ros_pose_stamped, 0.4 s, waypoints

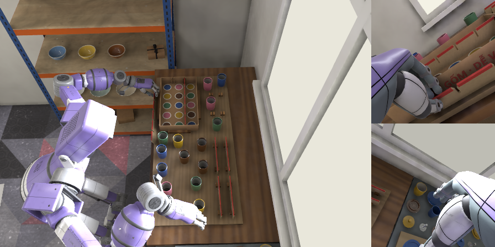R 555 -174 357, 0 0 -100, 100 0 0, 96, tips 15 -12 123, 21 106 124, 4 106 125, -13 107 122. L 251 597 56, 42 8 -90, -89 -15 -43, 8, tips 15 -35 124, 24 -58 126, 6 -58 125, -10 -41 66. Base. Camera 632 -547 1506, -10 55 -83, 99 15 -2
right_pose: {position: {x: 0.5549, y: -0.1741, z: 0.3573}, orientation: {x: -0.707, y: -0.707, z: 0.000, w: 0.000}}
right_gripper: {position: 0.0960}
right_thumb: {thumb_x: 0.0149, thumb_y: -0.0120, thumb_z: 0.1231}
right_index: {index_x: 0.0211, index_y: 0.1056, index_z: 0.1242}
right_middle: {middle_x: 0.0039, middle_y: 0.1063, middle_z: 0.1253}
right_ring: {ring_x: -0.0126, ring_y: 0.1067, ring_z: 0.1216}
left_pose: {position: {x: 0.2506, y: 0.5972, z: 0.0560}, orientation: {x: -0.745, y: 0.630, z: -0.139, w: 0.170}}
left_gripper: {position: 0.0079}
left_thumb: {thumb_x: 0.0151, thumb_y: -0.0353, thumb_z: 0.1240}
left_index: {index_x: 0.0236, index_y: -0.0583, index_z: 0.1255}
left_middle: {middle_x: 0.0063, middle_y: -0.0581, middle_z: 0.1249}
left_ring: {ring_x: -0.0099, ring_y: -0.0405, ring_z: 0.0663}
base: {forward: 0.0000, left: 0.0000, turn_left: 0.000}

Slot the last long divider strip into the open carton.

right_pose: {position: {x: 0.5551, y: -0.1741, z: 0.3573}, orientation: {x: -0.707, y: -0.707, z: 0.000, w: 0.000}}
left_pose: {position: {x: 0.2507, y: 0.5971, z: 0.0559}, orientation: {x: -0.745, y: 0.630, z: -0.140, w: 0.170}}
left_gripper: {position: 0.0002}
left_thumb: {thumb_x: 0.0151, thumb_y: -0.0405, thumb_z: 0.1240}
left_index: {index_x: 0.0237, index_y: -0.0507, index_z: 0.1247}
left_middle: {middle_x: 0.0063, middle_y: -0.0518, middle_z: 0.1250}
left_ring: {ring_x: -0.0099, ring_y: -0.0407, ring_z: 0.0659}
base: {forward: -0.0001, left: 0.0003, turn_left: 0.000}
